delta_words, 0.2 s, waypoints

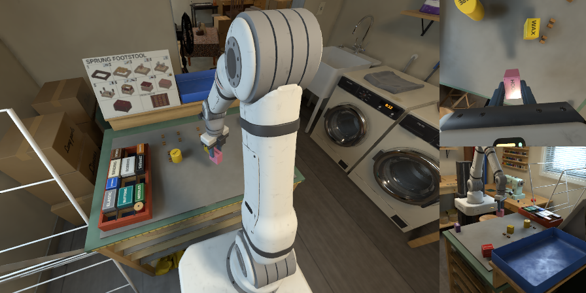R -18 563 492, 0 100 1, 71 -1 71, 32. Base. Camera 715, 0 73 68, 100 0 0

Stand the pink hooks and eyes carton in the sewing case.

R left 101 near 24 cw 5 close 3 B500500500
